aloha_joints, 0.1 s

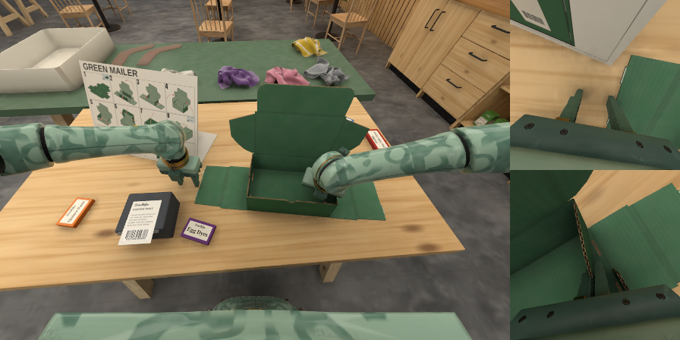R joints 96 39 -121 116 72 -85 140, 468 -206 18, 36 -17 -92, -39 -92 1, 3. L joints 90 41 -107 98 99 -82 78, 494 222 14, 4 4 -100, -10 -99 -5, 44. Torso joints 284. Base. Head 0 53. Camera 159 1 531, 60 0 -80, 0 -100 0
[1.569, 0.723, -1.861, 1.706, 1.729, -1.435, 1.367, 0.40, 1.669, 0.674, -2.105, 2.031, 1.256, -1.485, 2.448, 0.03, 0.284, 0.000, 0.000, 0.000, -0.001, 0.932]

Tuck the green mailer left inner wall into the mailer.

[1.570, 0.708, -1.857, 1.703, 1.734, -1.433, 1.378, 0.40, 1.646, 0.668, -2.108, 2.006, 1.221, -1.466, 2.451, 0.05, 0.283, 0.000, 0.000, 0.000, -0.003, 0.930]
